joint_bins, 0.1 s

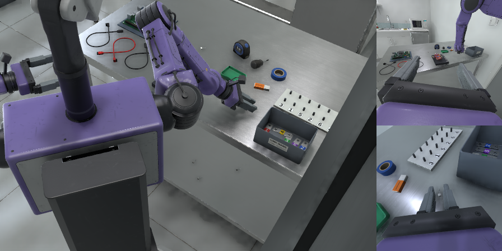R joints 107 -2 -35 112 -72 -25 -1, 298 -604 830, -23 -79 -57, -96 28 0, 23. L joints 126 55 30 124 65 -42 32, 440 54 1043, 19 -98 -7, -97 -18 -15, 94. Torso joints 749. Camera -596 -8 1913, 61 -24 -76, -32 -95 4

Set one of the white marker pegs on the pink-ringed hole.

127 128 128 127 128 129 129 62 128 128 128 128 128 128 128 255 128
